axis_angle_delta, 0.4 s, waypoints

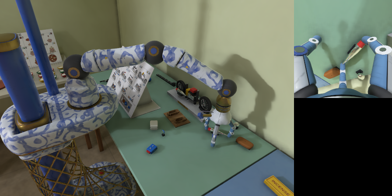R 553 -390 20, 0 -1 -100, 87 50 0, 108, tips 0 -67 147, 54 29 148, -50 28 147. Base. Camera -48 -833 674, 40 74 -54, 87 -49 -3

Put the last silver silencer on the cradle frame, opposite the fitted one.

position: 0.0 0.5 0.5; rotation: 0.03 0.02 -1.00 0.5; gripper: 9.3; thumb: 0.0 -0.1 0.0; index: -0.6 -0.1 0.0; middle: 0.7 0.0 0.0
base: 0.0 0.0 0.0
